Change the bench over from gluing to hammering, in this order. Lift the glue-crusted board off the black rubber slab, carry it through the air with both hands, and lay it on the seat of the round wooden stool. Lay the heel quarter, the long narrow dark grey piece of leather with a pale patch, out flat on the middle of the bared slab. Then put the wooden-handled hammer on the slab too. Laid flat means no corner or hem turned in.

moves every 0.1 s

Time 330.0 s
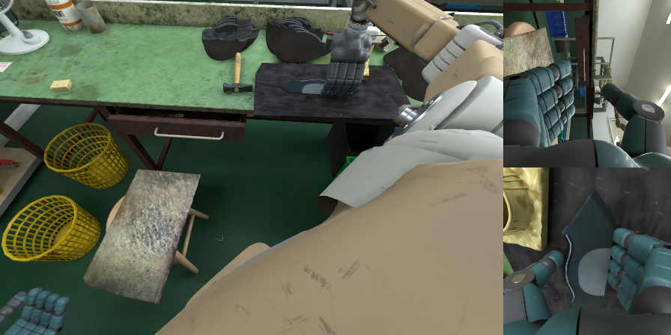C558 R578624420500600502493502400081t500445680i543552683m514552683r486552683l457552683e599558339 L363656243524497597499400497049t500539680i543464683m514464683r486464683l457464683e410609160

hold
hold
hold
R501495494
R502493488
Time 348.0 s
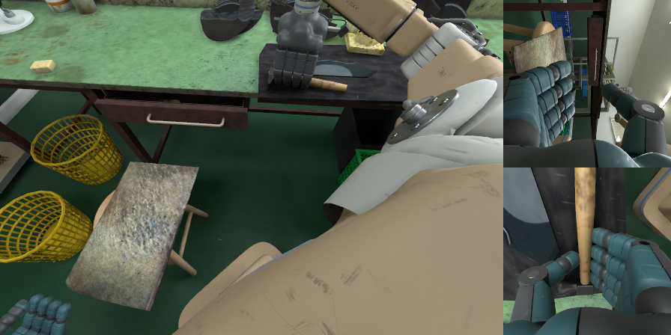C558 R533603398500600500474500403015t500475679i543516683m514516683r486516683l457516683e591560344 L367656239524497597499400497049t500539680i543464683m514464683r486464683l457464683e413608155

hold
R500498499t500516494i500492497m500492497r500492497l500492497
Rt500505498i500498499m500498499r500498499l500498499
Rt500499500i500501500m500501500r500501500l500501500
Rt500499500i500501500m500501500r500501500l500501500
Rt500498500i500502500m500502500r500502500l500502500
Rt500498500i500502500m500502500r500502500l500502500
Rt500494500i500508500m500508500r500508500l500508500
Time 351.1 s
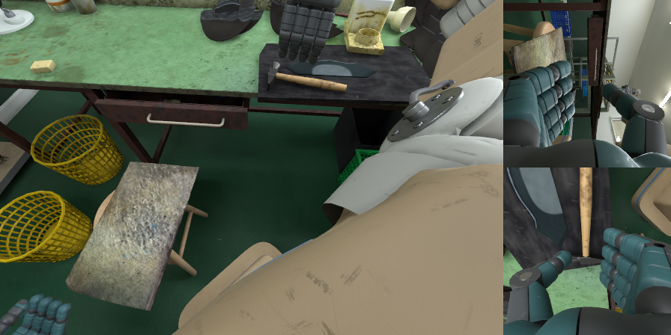C558 R534578397496600503474502403050t500460680i543536683m514536683r486536683l457536683e596539344 L367656239524497597499400497049t500539680i543464683m514464683r486464683l457464683e413608155

hold
hold
hold
hold
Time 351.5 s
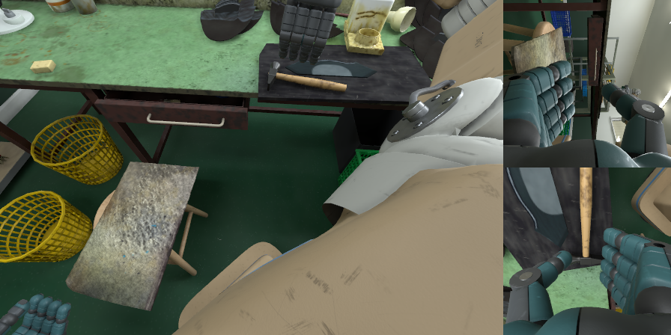C558 R534578397496600503474502403050t500460680i543536683m514536683r486536683l457536683e596539344 L367656239524497597499400497049t500539680i543464683m514464683r486464683l457464683e413608155

hold
hold
hold
hold
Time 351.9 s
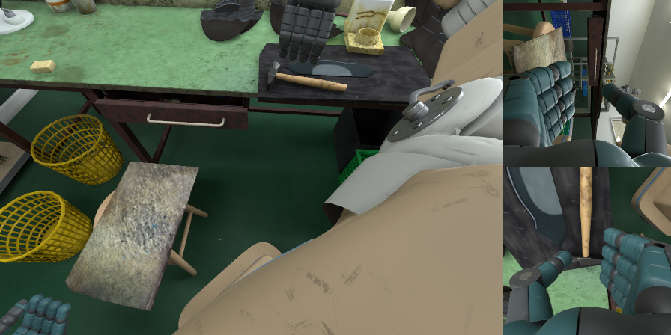C558 R534578397496600503474502403050t500460680i543536683m514536683r486536683l457536683e596539344 L367656239524497597499400497049t500539680i543464683m514464683r486464683l457464683e413608155

hold
hold
hold
hold
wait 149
done
